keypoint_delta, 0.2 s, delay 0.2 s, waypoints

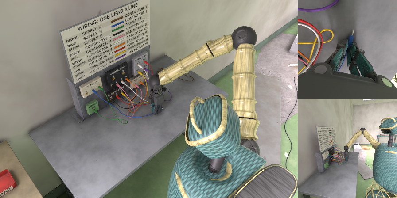R 43 1175 1048, 2 100 1, 52 0 -85, 10. Base. Camera 1193, 0 72 70, 100 0 0

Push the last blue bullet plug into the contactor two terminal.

R499450500507500491497500509 B500500500
